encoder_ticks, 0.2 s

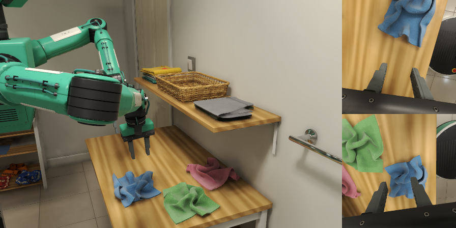R joints 92 59 -109 125 78 -68 -22, 472 -242 226, 9 11 -99, -100 0 -9, 44. L joints 109 19 -126 117 87 -49 6, 470 33 226, 8 -11 -99, -100 -1 -8, 45. Torso joints 721. Base. Camera 228 -1192 679, 34 89 -30, 93 -37 -2
3094,2722,807,3473,2931,1280,1797,44,3284,2261,609,3381,3037,1485,2113,45,721,0,0,2048

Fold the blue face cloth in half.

3062,2701,794,3470,2896,1286,1826,41,3250,2234,602,3372,3005,1493,2149,41,721,0,0,2048
